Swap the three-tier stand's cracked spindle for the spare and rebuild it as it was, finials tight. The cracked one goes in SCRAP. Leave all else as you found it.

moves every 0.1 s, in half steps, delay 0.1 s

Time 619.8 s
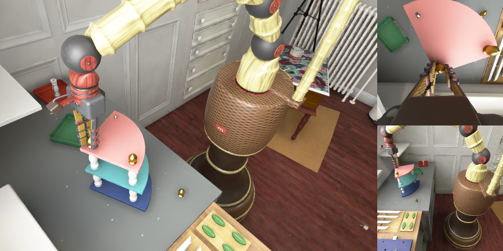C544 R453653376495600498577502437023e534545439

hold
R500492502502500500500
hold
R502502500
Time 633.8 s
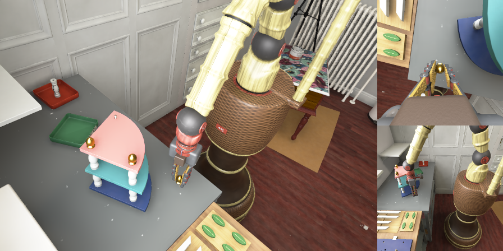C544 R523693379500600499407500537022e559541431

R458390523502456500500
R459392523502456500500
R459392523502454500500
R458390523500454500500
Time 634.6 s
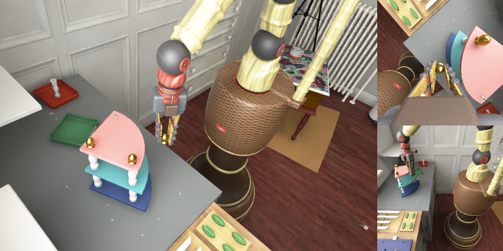C544 R505652388500600500404500472022e565523451

R422442541500416500500
R417460544500410500500
R415476545500406502500
R415488545500404502500
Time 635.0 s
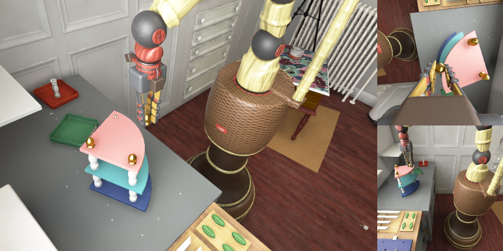C544 R489642396501600500436501423022e561521456

R417494544500406502500
R422498543501408502500
R431498537499420504500
R443498532500432502500
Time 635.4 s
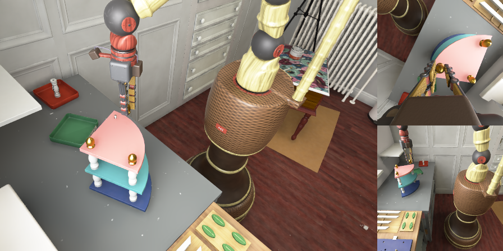C544 R473641404501600500494500400022e552524457

R459498523500450502500
R473500516501464502500
R488512507500480502500
R497522503
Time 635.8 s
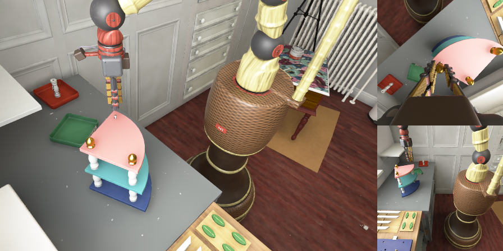C544 R465642408500600500527500404022e547527458

R502524500
R502518500
hold
R504500501
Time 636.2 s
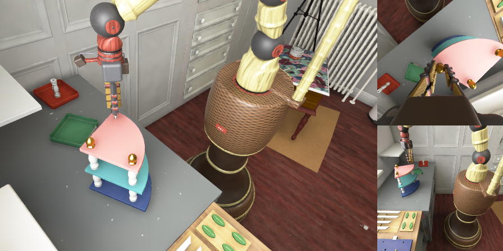C544 R464647408500600500528500404022e545528457

Re488500489
hold
hold
hold
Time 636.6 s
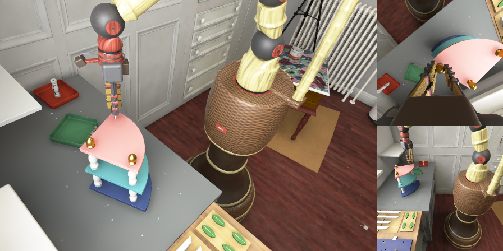C544 R464647408500600500528500404022e545528457

hold
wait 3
R504496499
hold
hold
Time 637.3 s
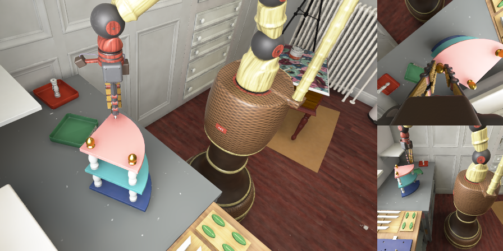C544 R464647408500600500528500404022e545528457

hold
R502504500
R502510500
R504514501
R502512500
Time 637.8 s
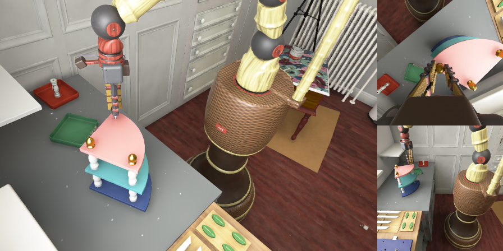C544 R465648408500600500528500404022e545528457

R504512501
R502510500
R502508500
R502506500
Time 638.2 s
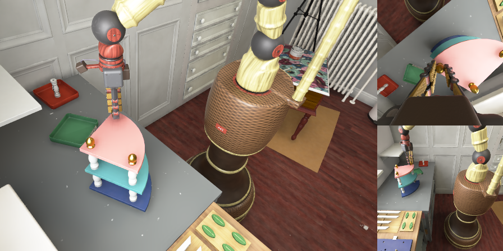C544 R465651408500600500528500404022e544529456

hold
R502500500
hold
hold
R502500500500516500500
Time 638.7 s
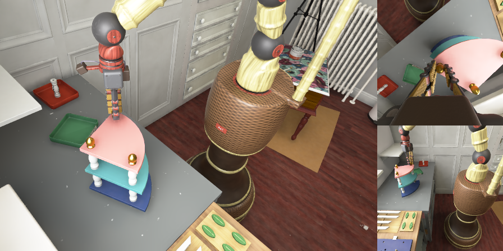C544 R465652408500600500528500404022e543530456

R502502500500534500500
R502502500500566500500
R502502500500592500500
R502502500500608500500
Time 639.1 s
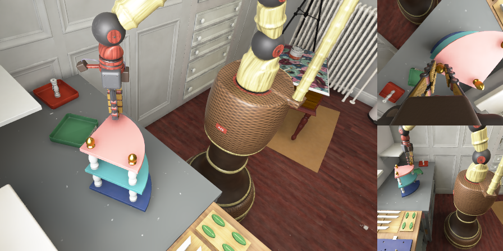C544 R465652408500600500513500401022e543530456

R502502500500614500500
R504502501500618500500
R504502501500618500500
R504502501500618498500
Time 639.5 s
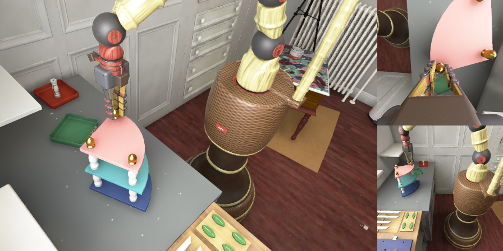C544 R465652408499600500435499424022e543530456

R504502501499618498500
R504502501498618500500
R504502501499618498500
R504502501499618498500
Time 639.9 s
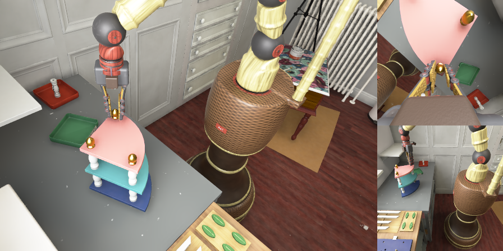C544 R464652408499600500400499494022e543530456

R504502501499618498500
R504502499499618498500
R504502499498618500500
R504502499498618500500
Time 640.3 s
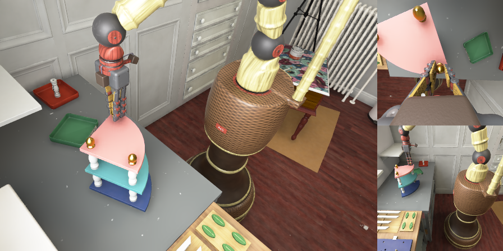C544 R464652408499600500420499560022e543530456

R504504499498618500500
R504504499498618500500
R504504499498618500500
R504504499496618499500
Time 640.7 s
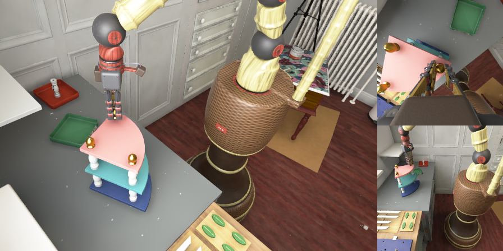C544 R464652408499600501498499600022e543530455

R504504499496618499500
R504504499498618500500
R504504499498618501500
R504504499498618501500
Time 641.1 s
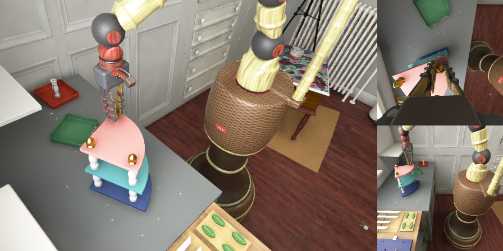C544 R464652408500600501563499578022e543530455

R502504499498618501500
R502504499498618501500
R502504499498618501500
R502504499498608501500
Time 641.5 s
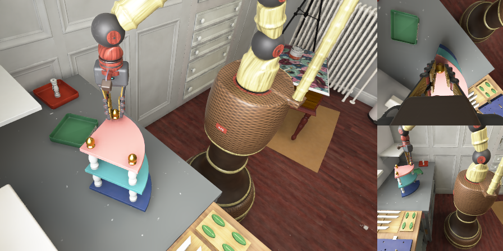C544 R465653408500600501600500498022e543530455

R502504499498594501500
R502504499500570502500
R502504499500546502500
R502504499500522502500
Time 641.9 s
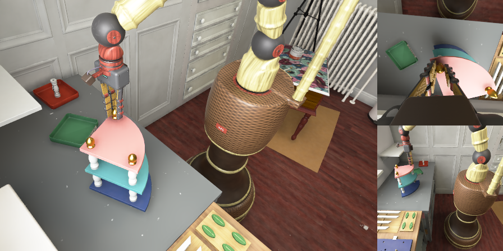C544 R465653408500600500579500439022e543530455

hold
R502504499500502502500
hold
hold
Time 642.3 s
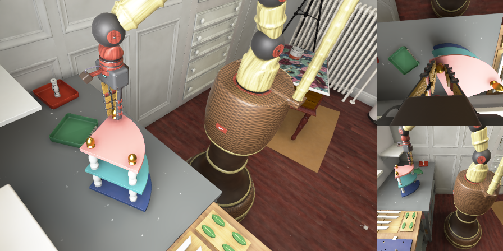C544 R465653408500600500572500431022e543530455

R502504499500500500512
hold
hold
R502504499500500502500
hold
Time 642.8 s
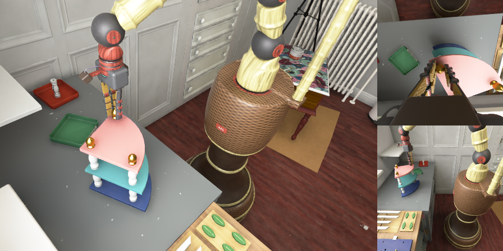C544 R465653408500600500572500431023e543530455

R503496503
hold
hold
hold
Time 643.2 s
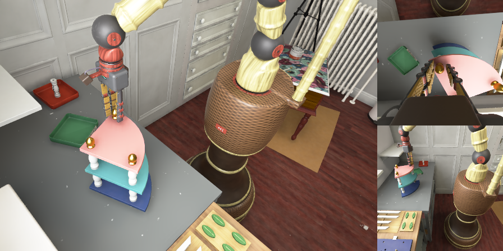C544 R465653408500600500572500431034e543530456

hold
R502498500500492500500
R502496500500478500500
R504496501500452500500
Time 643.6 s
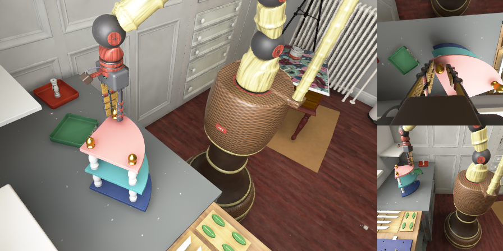C544 R465653408500600500574500432034e543530456

R502496500500424500500
R502496500500402500500
R502496500500390502500
R502496500500386502500
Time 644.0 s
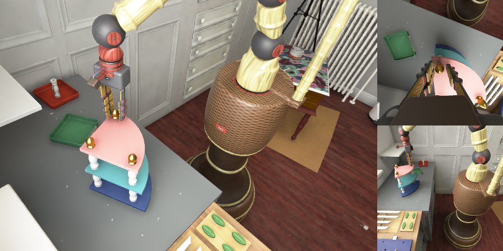C544 R465653408500600500596500473034e543530455

R503496503500384500500
R501496502500384500500
R501496502500384500500
R502496500500386500500
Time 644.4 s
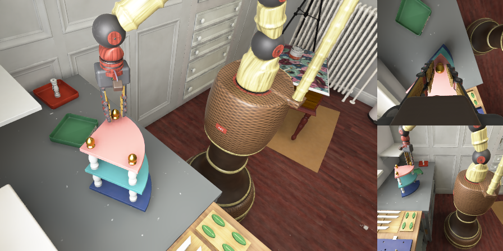C544 R465653408500600500587500550034e543530456

R504496501500386500500
R504496501500386502500
R501496502500384502500
R501496502500384502500
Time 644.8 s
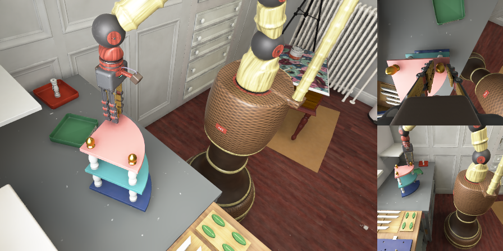C544 R465653408500600500526500597034e543530456

R502496500502384500500
R502498500502386500500
R502496500500386500500
R501496502500386500500
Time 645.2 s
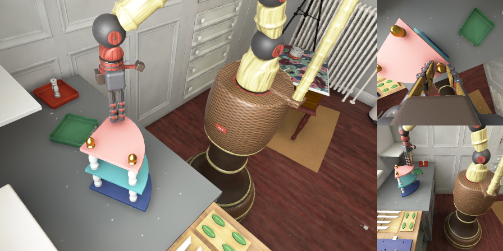C544 R465653408500600500449500586034e543530456

R501496502500384500500
R502496500500384502500
R504496501500384502500
R504496501500386502500
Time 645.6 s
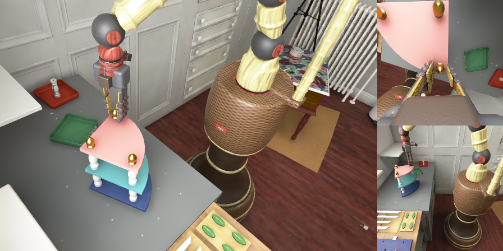C544 R465653408500600500403500523034e543530456

R504496501500386500500
R502496500500390500500
R500496502500400500500
R501496502500420502500
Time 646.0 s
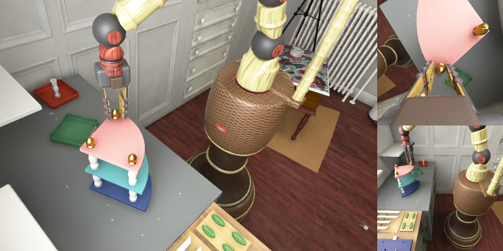C544 R465653408500600500415500448034e543530456

R502496500500446502500
R504496501500470500500
R502496500500488500500
hold
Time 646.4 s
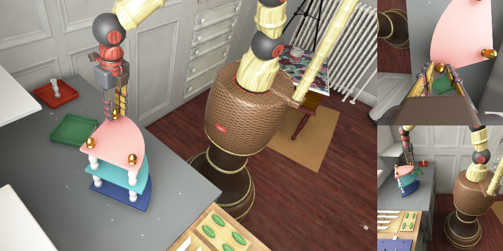C544 R465653408500600500443500418034e543530456

hold
hold
R501496502500500500466
hold
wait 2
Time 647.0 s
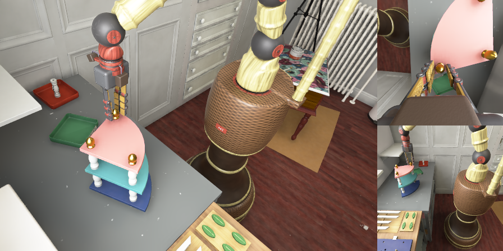C544 R464653408500600500444500417034e543530456

R502496500
R501496502502504500500
R502496500500516500500
R502498500500534500500
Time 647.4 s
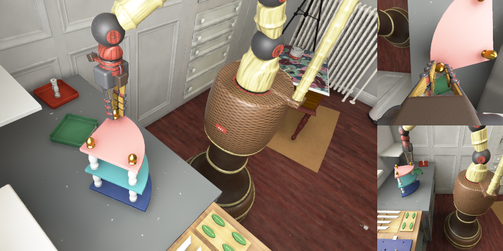C544 R464653408500600500444500417023e543530456

R502500500500562500500
R502500500500588500500
R502500500500606500500
R502500500500614500500
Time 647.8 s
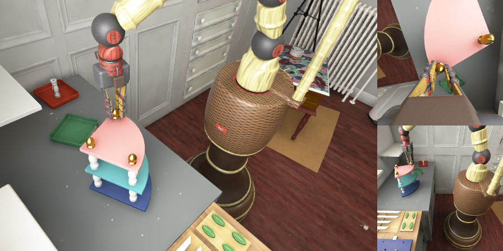C544 R464653408500600500417500445022e543530456

R502500500500616500500
R502502499500616500500
R502502499500614500500
R502502499500614500500
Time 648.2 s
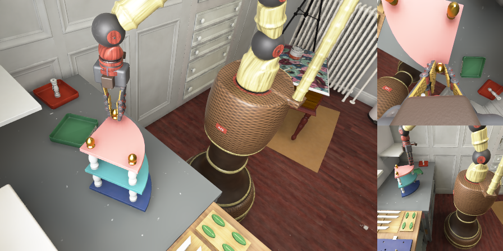C544 R464653408500600500402500520022e543530456

R500502498500616500500
R500502500500616500500
R500502500498616500500
R502502500498614500500
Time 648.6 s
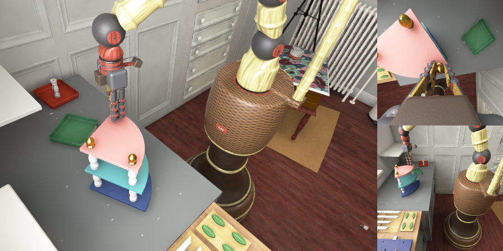C544 R464653408500600501446499584022e543531455

R502502499500614500500
R502502499500616500500
R500502500498616500500
R500502500498616500500
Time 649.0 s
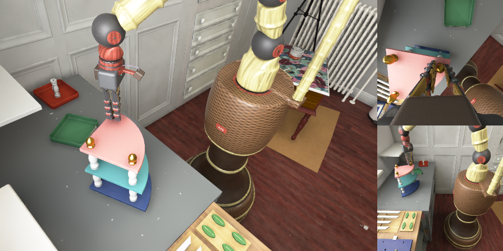C544 R464653408500600500522500598022e543530455

R502502500500616500500
R502502500500616500500
R502502500500614500500
R502502500498614500500
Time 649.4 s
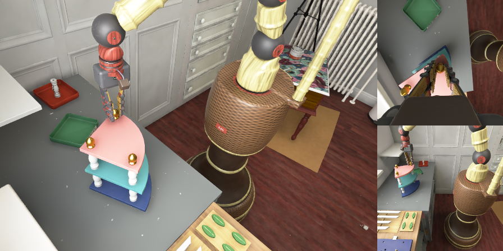C544 R464653408500600500585500552022e543531455

R502502500498616500500
R502502500500614500500
R502502500500604500500
R502502500500592500500
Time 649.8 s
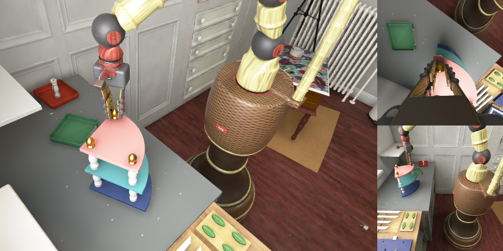C544 R464653408500600500597500476022e543531455

R502502500500568500500
R502502500500542500500
R502502500500520500500
hold
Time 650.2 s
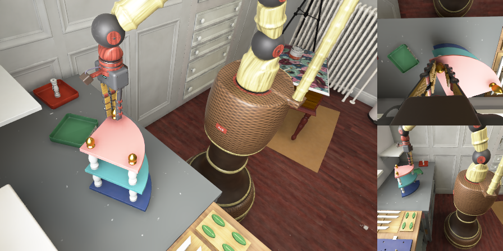C544 R464653408500600500574500433022e543531455

hold
R502502500500500500512
hold
hold
hold
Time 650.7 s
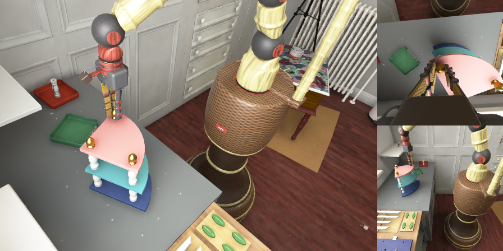C544 R464653408500600500572500430022e543531455

hold
R503496503
hold
hold
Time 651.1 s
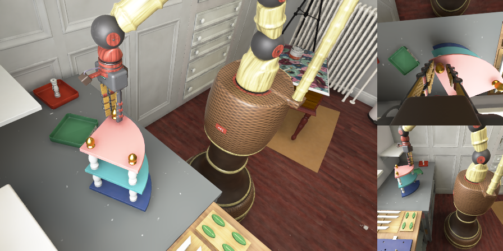C544 R464654408500600500572500430034e543531455

R502498500500496500500
R502498500500484500500
R502498500500468500500
R502496500500440500500
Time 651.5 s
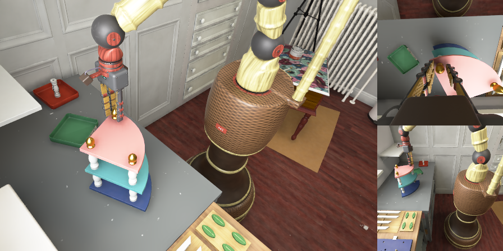C544 R464654408500600500576500436034e543531455

R504496501500414500500
R502496500500396502500
R501496502500390502500
R501496502500388500500
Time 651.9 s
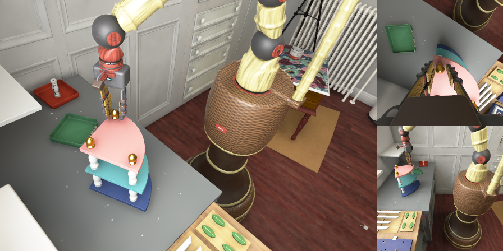C544 R464653408499600500599501490034e543531455

R503496503500388500500
R502496500500388500500
R502496500500386500500
R502496500500386500500
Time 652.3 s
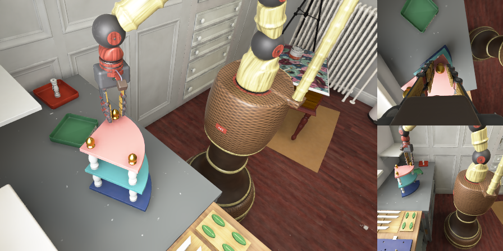C544 R464653408500600500578500562034e543530456

R504496501500388500500
R503496503500388500500
R503496503500388500500
R501496502500388502500
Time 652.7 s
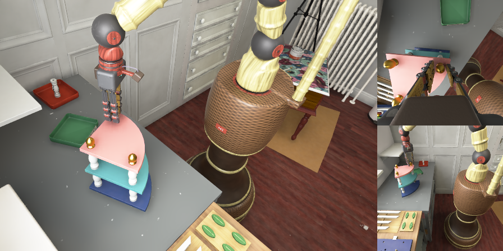C544 R464653408500600500511500599034e543530456

R502496500500388502500
R502496500502386500500
R502496500502386500500
R502496500500386500500
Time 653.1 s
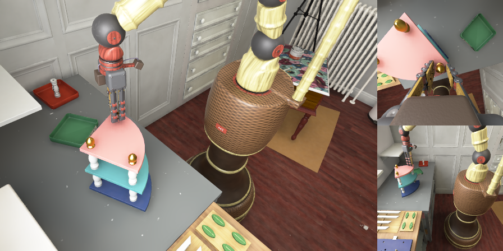C544 R464653408500600500438500579034e543530456

R502496500500388500500
R501496502500388502500
R502496500500388502500
R503496503500388500500
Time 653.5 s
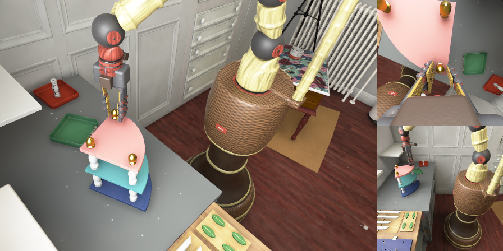C544 R464653408500600500401500513034e543530456

R504496501500388500500
R502496500500398500500
R502496500500412502500
R502496500500436502500
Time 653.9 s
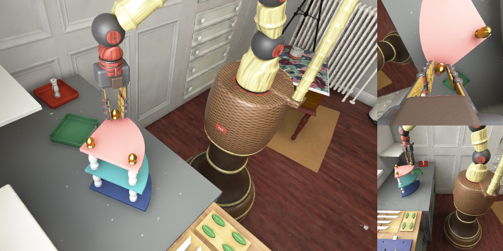C544 R464653408500600500414500449034e543530456

R501496502500460500500
R501496502500480500500
hold
hold
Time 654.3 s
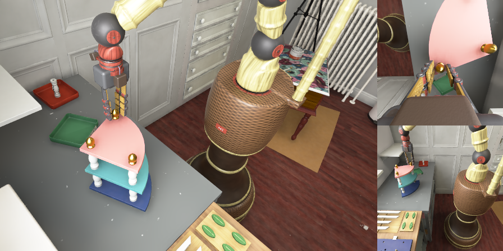C544 R464653408500600500435500424034e543530456

hold
R504496501500502500466
hold
R502496500
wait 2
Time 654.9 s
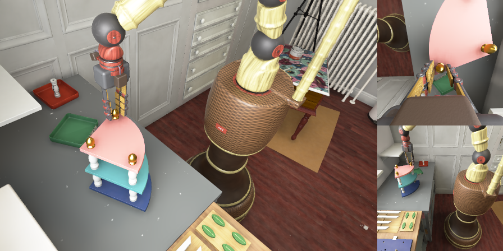C544 R464653408500600500435500424034e543530456

R501496502500502500500
R501498502500514500500
R502498500500532500500
R504500501500560500500
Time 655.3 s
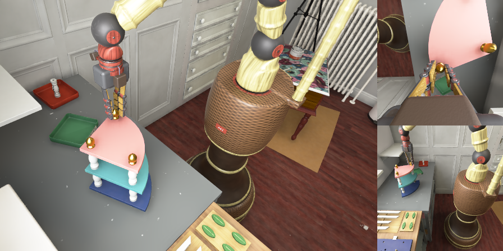C544 R464653408500600500432500426023e543530456

R502502500500586500500
R502502500500604500500
R502502500500610500500
R502502500500612500500
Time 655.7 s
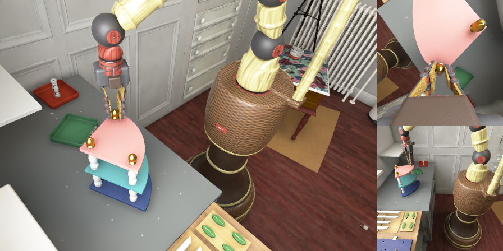C544 R464653408500600500404500471022e543530456

R502502500500614500500
R502502500500614500500
R502502500500614500500
R502502500500612500500
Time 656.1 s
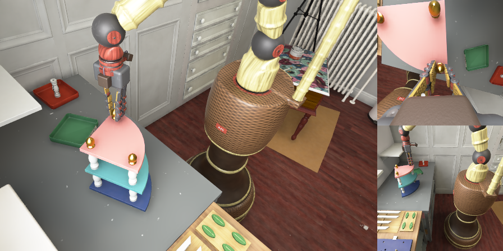C544 R464653408500600500411500546022e543530456

R502502500498612500500
R502502500498614500500
R502502500498614500500
R502502500500614500500
